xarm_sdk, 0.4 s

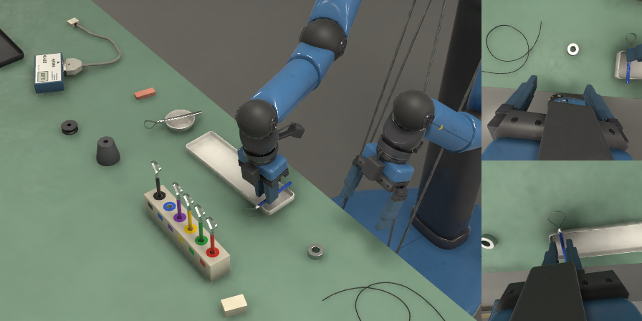R 571 67 44, -14 -3 -99, 20 -98 0, 20. L 464 248 97, 39 0 -92, 0 -100 0, 94. Camera 1256 1006 1227, -40 -61 -68, -83 55 0
right.set_servo_cartesian([570.7, 67.0, 44.1, -179.8, 8.5, 11.3])
right.set_gripper_position(177)
left.set_servo_cartesian([463.9, 248.2, 96.7, -180.0, -23.1, 0.1])
left.set_gripper_position(850)

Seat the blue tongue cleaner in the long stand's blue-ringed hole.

right.set_servo_cartesian([572.1, 66.5, 25.4, -179.6, 17.3, 11.4])
left.set_servo_cartesian([464.2, 248.3, 96.5, -180.0, -23.1, 0.1])
